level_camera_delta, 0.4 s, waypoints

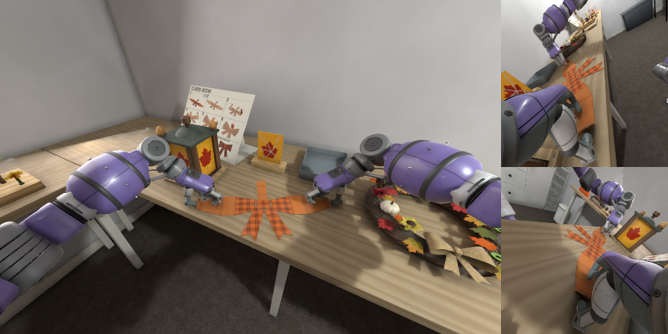R 230 405 380, -4 100 0, -100 -4 -1, 29, tips 16 16 107, 16 77 108, 6 44 75, -9 40 66. L -147 406 374, 3 100 0, -100 3 -2, 29, tips 16 -17 107, 16 -77 108, 6 -44 75, -10 -41 66. Base. Camera 404, 0 56 83, 100 0 0

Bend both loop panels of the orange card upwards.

R484500500500500509501t500500500i500500500m501500500r499500500 L516500500500500490499t500500500i500500500m500500499r500500500 B500500500
